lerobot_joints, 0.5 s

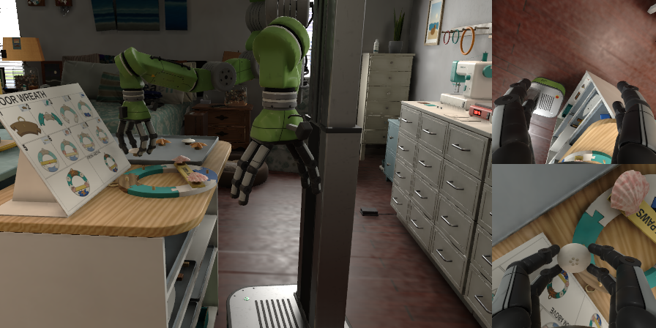R joints -34 15 50 39 49 -133 -60, 507 92 74, -1 -1 -100, -80 61 0, 42, tips 18 -28 146, 18 29 147, -18 28 146, -18 -27 147. L joints 78 -13 80 44 121 147 -118, 171 619 120, 0 0 -100, 95 33 0, 126, tips 18 74 147, 18 -74 147, -18 -74 147, -18 74 147. Torso joints 758. Base. Camera 297 1309 359, -10 -96 -26, -100 10 1
{"right_j1.pos": -34.1, "right_j2.pos": 15.2, "right_j3.pos": 50.1, "right_j4.pos": 39.4, "right_j5.pos": 48.9, "right_j6.pos": -132.8, "right_j7.pos": -59.7, "right_grip.pos": 33, "right_thumb_x.pos": 18.3, "right_thumb_y.pos": -28.3, "right_thumb_z.pos": 146.5, "right_index_x.pos": 18.4, "right_index_y.pos": 29.5, "right_index_z.pos": 146.6, "right_middle_x.pos": -18.4, "right_middle_y.pos": 28.1, "right_middle_z.pos": 146.4, "right_ring_x.pos": -18.4, "right_ring_y.pos": -27.4, "right_ring_z.pos": 146.7, "left_j1.pos": 77.9, "left_j2.pos": -12.6, "left_j3.pos": 80.4, "left_j4.pos": 44.5, "left_j5.pos": 120.9, "left_j6.pos": 146.7, "left_j7.pos": -118.0, "left_grip.pos": 100, "left_thumb_x.pos": 18.4, "left_thumb_y.pos": 74.0, "left_thumb_z.pos": 146.6, "left_index_x.pos": 18.4, "left_index_y.pos": -74.0, "left_index_z.pos": 146.6, "left_middle_x.pos": -18.4, "left_middle_y.pos": -74.0, "left_middle_z.pos": 146.5, "left_ring_x.pos": -18.4, "left_ring_y.pos": 74.1, "left_ring_z.pos": 146.5, "t1.pos": 758.1, "forward.pos": 0.0, "left.pos": 0.0, "turn_left.pos": 0.0}

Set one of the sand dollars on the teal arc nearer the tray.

{"right_j1.pos": -36.9, "right_j2.pos": 22.9, "right_j3.pos": 41.8, "right_j4.pos": 35.7, "right_j5.pos": 44.1, "right_j6.pos": -124.7, "right_j7.pos": -59.8, "right_grip.pos": 21, "right_thumb_x.pos": 18.2, "right_thumb_y.pos": -26.4, "right_thumb_z.pos": 146.1, "right_index_x.pos": 18.4, "right_index_y.pos": 26.5, "right_index_z.pos": 145.9, "right_middle_x.pos": -18.4, "right_middle_y.pos": 26.1, "right_middle_z.pos": 145.8, "right_ring_x.pos": -18.4, "right_ring_y.pos": -25.7, "right_ring_z.pos": 146.1, "left_j1.pos": 78.0, "left_j2.pos": -12.7, "left_j3.pos": 80.6, "left_j4.pos": 44.5, "left_j5.pos": 120.9, "left_j6.pos": 146.8, "left_j7.pos": -118.1, "left_grip.pos": 100, "left_thumb_x.pos": 18.4, "left_thumb_y.pos": 74.0, "left_thumb_z.pos": 146.6, "left_index_x.pos": 18.4, "left_index_y.pos": -74.1, "left_index_z.pos": 146.5, "left_middle_x.pos": -18.4, "left_middle_y.pos": -74.1, "left_middle_z.pos": 146.5, "left_ring_x.pos": -18.4, "left_ring_y.pos": 74.1, "left_ring_z.pos": 146.5, "t1.pos": 758.1, "forward.pos": 0.1, "left.pos": 0.1, "turn_left.pos": 0.0}
